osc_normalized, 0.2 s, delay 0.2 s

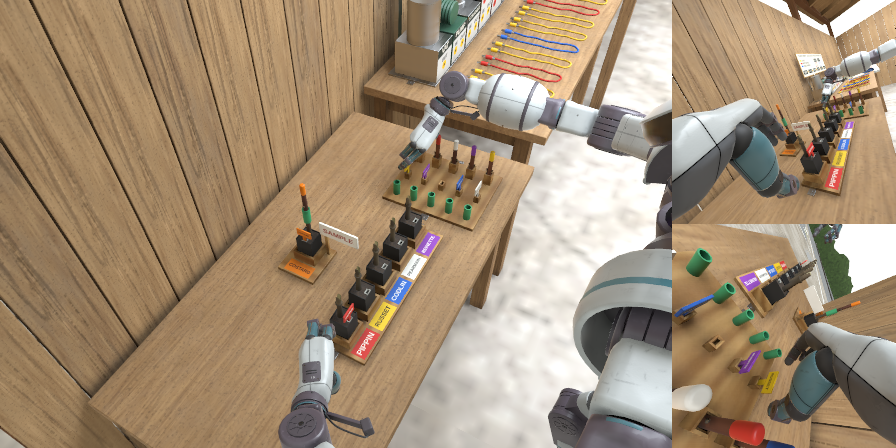R 775 -426 90, 46 2 -89, -6 100 0, 48, tips 21 11 153, 22 105 155, 9 54 93. L 539 319 215, 22 -52 -83, -59 60 -54, 68, tips 21 -14 153, 30 -102 155, 6 -102 155. Base. Camera 150 735 1242, 42 -52 -74, -82 -57 -7

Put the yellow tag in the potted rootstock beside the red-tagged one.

[-0.001, 0.002, -0.060, 0.000, 0.000, 0.000, 0.55, 0.000, 0.033, 0.000, 0.003, -0.041, -0.001, 0.000, 0.000, 0.000, 0.000, 0.000, 0.000, 0.000, 0.000, 0.000, -0.15, 0.000, 0.000, 0.000, 0.000, 0.000, 0.000, 0.000, 0.000, 0.000, 0.000, 0.000, 0.000]
